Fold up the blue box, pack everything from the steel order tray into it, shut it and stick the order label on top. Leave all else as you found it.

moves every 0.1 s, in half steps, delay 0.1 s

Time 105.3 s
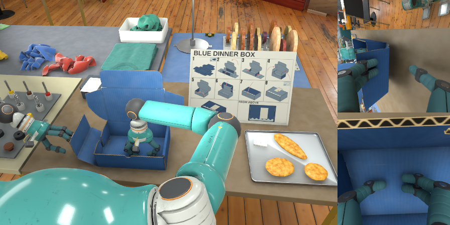C541 R472697423499600501400499510028t500477629i512522630m488522630e538632389 L402681421574566492434575507066t500542642i512459642m488459643e317625365

L576480495500500500500
L576488495501500511500
Ri500511506 L572496494501500520500m500499500
Rm500505504 L563500494502500525500
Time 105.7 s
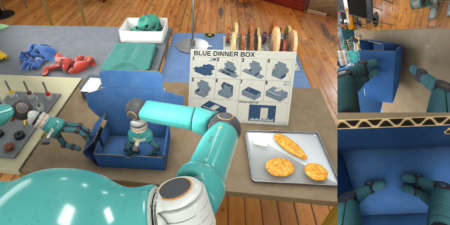C541 R472697423499600501400499510028t500477629i512522630m488522630e538633389 L418677420572569492432573507065t500542642i512459642m488460643e322626372

L556504493502500531500
L549508495502500534500
L540508497503500537500
L527506500504500532500
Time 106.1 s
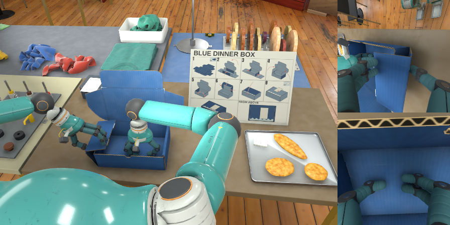C541 R472697423499600501400499510028t500477629i512522630m488522630e538633389 L430678418554584494416554508066t500542642i512459642m488459642e331623384

L514504502501500517500
hold
hold
L500502503500500500500
hold
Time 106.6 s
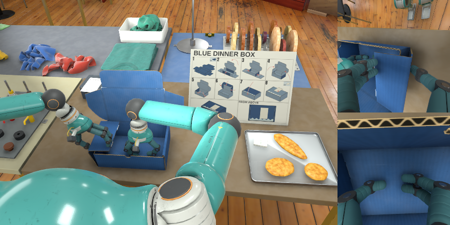C541 R472697423499600501400499510028t500477629i512522630m488522630e538633389 L432679418544590495411544509067t500543642i512459642m488458643e338621390

L503506503499500504500i500506492m500506492
L513516501501500514500i500512488m500513488
L521526500503500524500i500512490m500512490
L518530500503500527500i500511495m500511495
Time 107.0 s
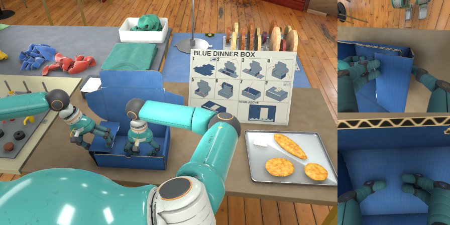C541 R472697423499600501400499510028t500477629i512522630m488522630e538633389 L433681418537593496408537509059t500543642i512468634m488467634e341621392

L510532501506500524500t500497500i500498500m500498500e543494527
L504534501510500516500t500492499i500498501m500498501
L502532504511500509500t500491498i500501499m500502498
L498530506510498506500t500492493i500504498
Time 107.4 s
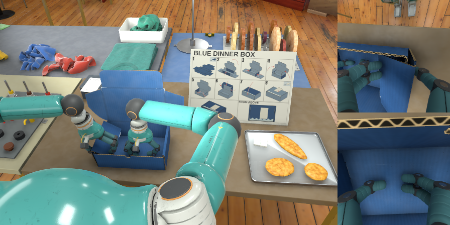C541 R472697423499600501400499510028t500477629i512522630m488522630e538633389 L435687418522597502403522511053t500539641i512469632m488470632e350620398

L495528506514498505500i500506498
L495524506516500503500t500496494i500505499m500503499
L495520509517500502500t500497497i500505500m500503500
L495516509518500500500t500496497
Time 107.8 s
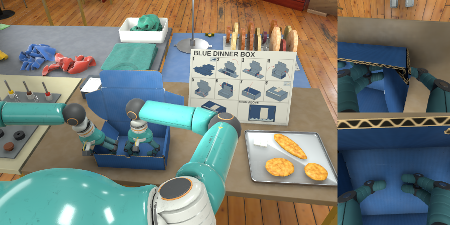C541 R472697423499600501400499510028t500477629i512522630m488522631e538633389 L434692419519597512402518512041t500533634i512474630m488474630e350622398

Rt500498503 L492512509517500499500t500497497m500503500
Rm500506504 L492510509517500499500t500497496i500504499m500503499
L495508506514500499500t500495496i500507499m500506499
Ri500511506 Lt500495497i500508499
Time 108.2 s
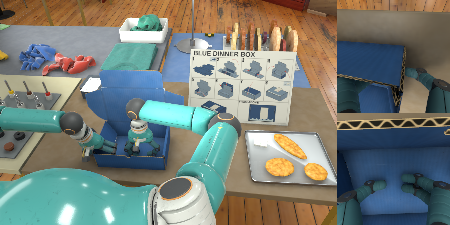C541 R472697423499600501400499510028t500477629i512522631m488522631e538633389 L433694421520595525403517515035t500528629i512476629m488478629e349624397

L496504505t500495498i500508499m500505499
L500502503500500500500t500495499i500508498m500505499
Rt500498502 Lt500494499i500508498m500505499
Li500509498m500506499
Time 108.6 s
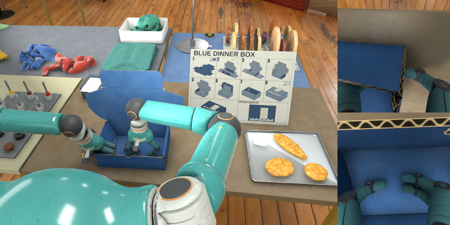C541 R472697423499600501400499510028t500477629i512522631m488522631e538633389 L433694421521594527403517515028t500526628i512479630m488482629e348625396

Lt500492498i500510497m500507498
Lt500491497i500510496m500507497
Lt500490497i500510496m500507497
L499502504
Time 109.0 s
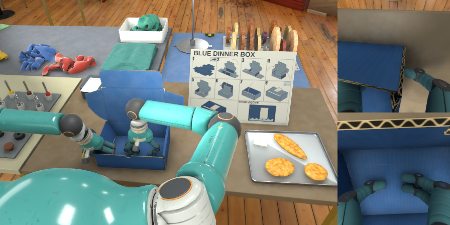C541 R472697423499600501400499510028t500477629i512522631m488522631e538633389 L433694421520594527403517515025t500525628i512482631m488484630e348624396

Rt500497502 L499504504501500498500t500489496i500510496m500507497
Rm500505503 Lt500489496i500511496m500509497
Lt500489496i500511495
L502502504t500489496m500508496
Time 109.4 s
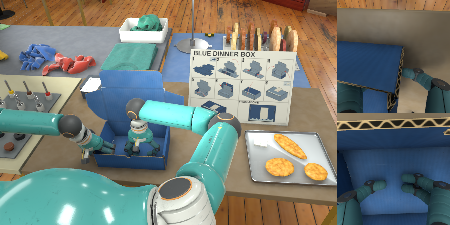C541 R472697423499600501400499510028t500477629i512522631m488522631e538633389 L433694421520594528403517515020t500522628i512484631m488486630e348625396

Lm500507496
Lt500493498i500506497m500505498
L500504506506500500500t500490496i500509495m500507496
L498506509513500501500t500489496m500508496
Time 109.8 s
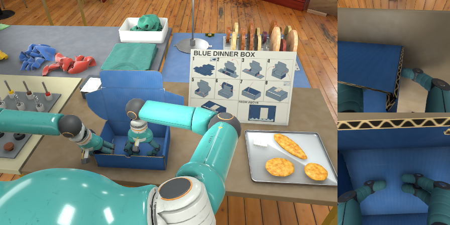C541 R472697423499600501400499510028t500477629i512522631m488522631e538633389 L432694421520594528403516515019t500522628i512485630m488487630e348625396

L495506512513500501500t500487495i500512494m500510495
L496504510m500510495
L498502509
L499502507
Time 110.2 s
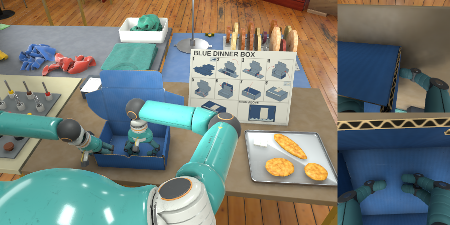C541 R472697423499600501400499510028t500477629i512522631m488522631e538633389 L431695421519592535402514516013t500518627i512488629m488489629e347626396

L499502507
hold
hold
R496488502499500502500t500495502i500514505m500507503 Lt500494499i500509497m500508496
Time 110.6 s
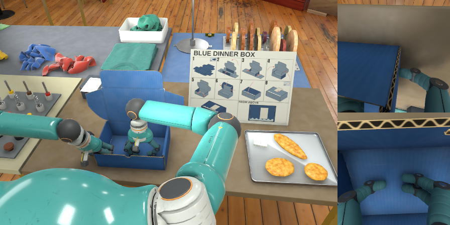C541 R472697423499600501400499510028t500477629i512522631m488522631e538633389 L431695422519592535402514516012t500517627i512488629m488489629e347626395

R489454506499500504500t500494502m500508503 Lt500495500i500508497m500507497
R474438517502500515500t500498500i500506501m500502500 Lt500496500i500506497m500506497
R463442524506500527500t500501499i500494497m500497498 Lt500497500i500506497
R457450529506498532500t500502499i500490496 Li500505498m500505497
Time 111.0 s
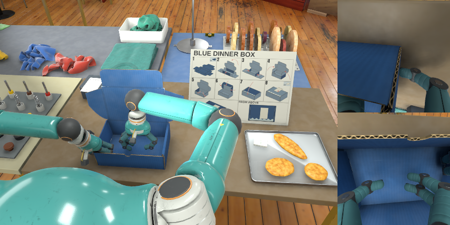C541 R467688426490600502401490510041t500473631i512534635m488528633e538630390 L431695423519592535402514516012t500518628i512488630m488489630e347625396

R454454532508498533500t500502499i500492496m500497498 Lt500497500
R451456532508500533500m500498499
R452456530505500534500i500498499 Lt500498499m500504497
R451458529505498534500 Li500504497
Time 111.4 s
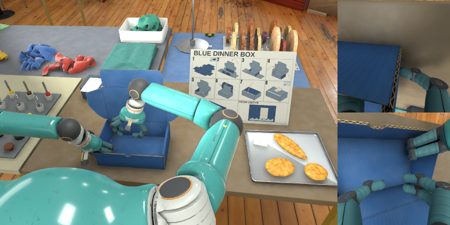C541 R457677432466594507406466508033t500475629i512525631m488525631e539630390 L431695422519592535402515516013t500518629i512488630m488489630e347625395

R449462528506498532500
R438472523504500522500
R423480518504500511500e448496521 Lt500497500i500504498
R410488515e431488525
